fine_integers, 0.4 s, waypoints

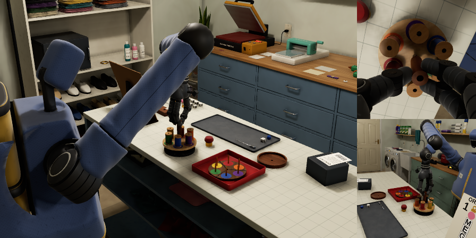R 631 236 144, -8 -4 -100, -88 -47 9, 8, tips 0 -16 175, 15 15 177, -15 15 177. Camera -105 -1404 899, 38 84 -38, 91 -41 -2
63120,23639,14363,26297,-15803,-763,840,0,-1573,17523,1517,1525,17691,-1517,1509,17718

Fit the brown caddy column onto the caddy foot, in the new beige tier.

63080,23626,11013,26323,-15808,-762,0,0,-973,17323,1517,1024,17591,-1517,909,17518
